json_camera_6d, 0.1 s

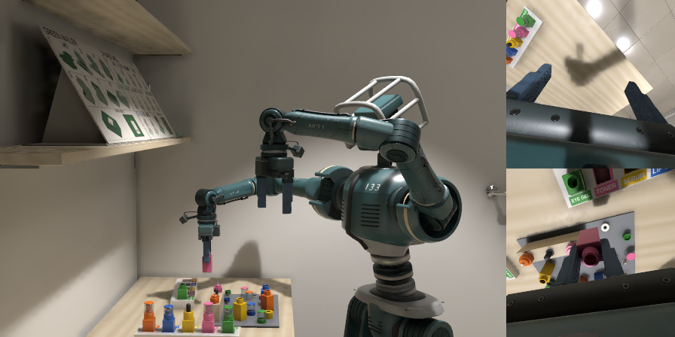R -158 309 2036, 1 100 8, 3 -8 100, 30. L 51 92 1445, 0 100 7, 48 7 -88, 110. Base. Camera 1485, 0 -100 -7
{"right": {"position": [-0.158, 0.309, 2.036], "rotation": [-0.999, 0.006, 0.035, 0.034, -0.082, 0.996], "gripper": 0.030}, "left": {"position": [0.051, 0.092, 1.445], "rotation": [0.879, -0.033, 0.475, 0.476, 0.065, -0.877], "gripper": 0.110}, "base": [0.000, 0.000, 0.000]}

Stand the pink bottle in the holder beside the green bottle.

{"right": {"position": [-0.206, 0.309, 2.063], "rotation": [-1.000, -0.002, -0.006, -0.006, -0.086, 0.996], "gripper": 0.025}, "left": {"position": [0.051, 0.092, 1.445], "rotation": [0.879, -0.033, 0.475, 0.476, 0.065, -0.877], "gripper": 0.110}, "base": [0.000, 0.000, 0.000]}
